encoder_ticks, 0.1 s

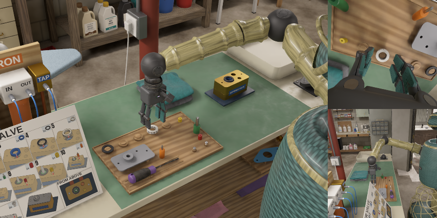R joints 106 23 74 99 103 79 -105, 716 51 73, 0 0 -100, 3 100 0, 55. Torso joints 521. Base. Camera -243 816 1043, 61 -52 -60, -63 -77 3
3249,2308,2895,3180,3220,2946,853,55,521,0,0,2048

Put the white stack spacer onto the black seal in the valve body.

3242,2309,2891,3183,3211,2936,857,55,521,0,0,2048
